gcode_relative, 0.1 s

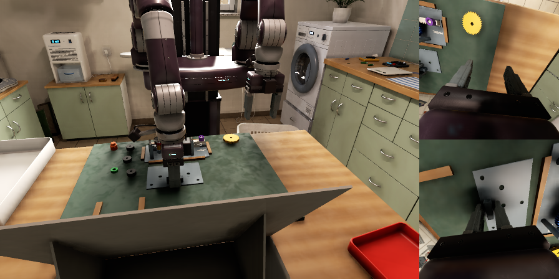R 497 -135 29, 0 0 -100, -100 0 0, 27. L 381 133 147, 0 -2 -100, 1 100 -2, 70. Base. Camera 1026 -135 444, -86 15 -49, 17 99 1

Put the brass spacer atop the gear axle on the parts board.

T1 G91 G1 X0.0 Y-0.2 Z5.2
